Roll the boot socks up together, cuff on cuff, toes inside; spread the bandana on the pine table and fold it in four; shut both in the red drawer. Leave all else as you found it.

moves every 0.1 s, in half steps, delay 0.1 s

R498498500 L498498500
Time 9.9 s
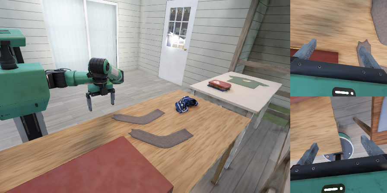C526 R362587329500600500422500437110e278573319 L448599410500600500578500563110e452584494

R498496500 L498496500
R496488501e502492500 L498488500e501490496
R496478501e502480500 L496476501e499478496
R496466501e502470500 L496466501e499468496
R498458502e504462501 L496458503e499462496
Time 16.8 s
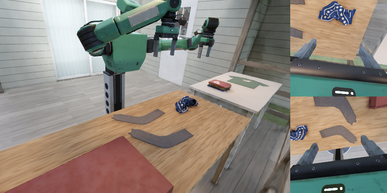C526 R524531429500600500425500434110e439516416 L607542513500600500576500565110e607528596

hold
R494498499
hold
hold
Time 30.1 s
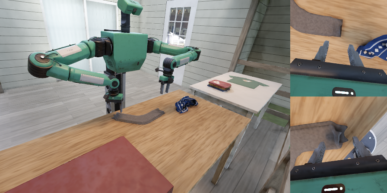C526 R456637460508600499401508514070e374551421 L541607487495600495574507566049e604545560

R505516497500500498497e509502496
R507520496499500496500e514504497
R507518496
R502512500
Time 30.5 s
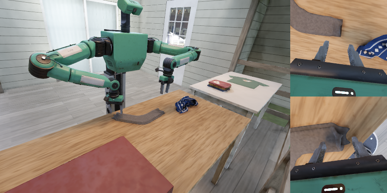C526 R458641459509600499401510514067e375552420 L541607487495600495574507566049e604545560

hold
hold
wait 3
R500510502
R500532502
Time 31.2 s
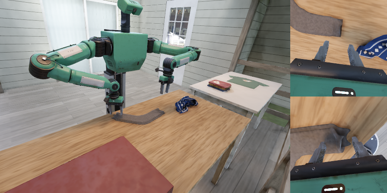C526 R458642459510600499401510514067e376553420 L541607487495600495574507566049e604545560

R500540502
R500526502
R501510504
R501508504500502498500
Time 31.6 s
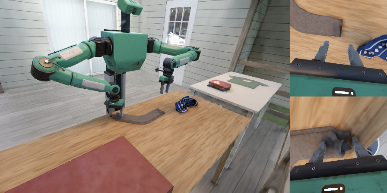C526 R458647459509600499401509514067e378555420 L541607487495600495574507566049e604545560

R501506504500502498485 L500498502
R501504504 L500498502
R509502502501500494472
R515502501
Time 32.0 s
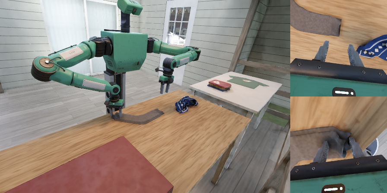C526 R458648459508600498401508514042e378555420 L541607487495600495574507566049e604545560

R518502498500500498490
R520502498500500498490
R520502498500500500490
R520502500500502500490
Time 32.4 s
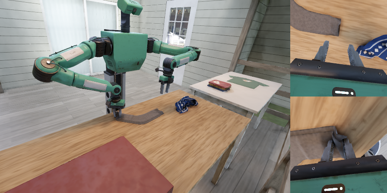C526 R462648459510599499401510514019e381556419 L541607487495600495574507566049e604545560

R520504500500500500492
R522504498500500500492
R518504498
hold
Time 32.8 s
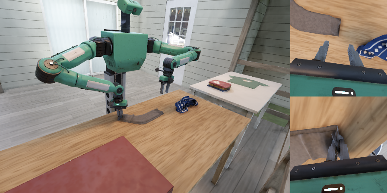C526 R465648458510599499402510514008e385557418 L541607487495600495574507566049e604545560

hold
hold
R502490502499500506500 L513490514500500500524
R504474501500500512500 L532478528502500498540
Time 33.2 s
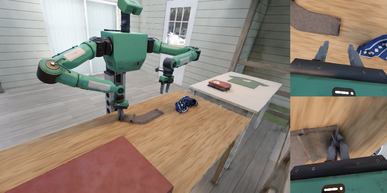C526 R466647458510600499402510514008e387557417 L541607487495600495574507566049e604545561

R514456499502500522495 L559462551502500498540
R520444498504500532500 L579450570502502498538
R526446499506500538500 L594440583504502497500
R529458500504500540500 L597438586
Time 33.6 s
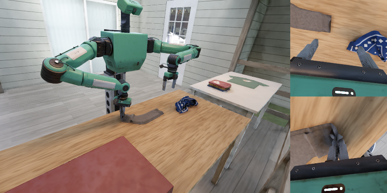C526 R470639457492600501401492514005e400553413 L554599498496600496575505566110e609539580

R530472498504498540500 L597436586504500497500
R532482498506498540500e609492496 L597438584504500497500e496472621
R532494496506500540500 L596438582504500497500e490476612
R530506496506500540500 L589444576504500497500e485482597
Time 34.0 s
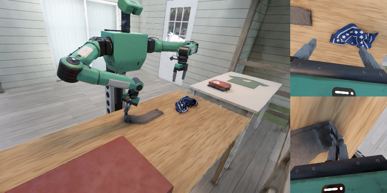C526 R475634457468595504406467513005e416551412 L572588513498600497575503566110e610535600

R530520496504500538500 L567456560504502497500
R526526497503500536500 L542470538504502497500
R520522496503500526500 L520484516
R512516498504500518535 L505494505
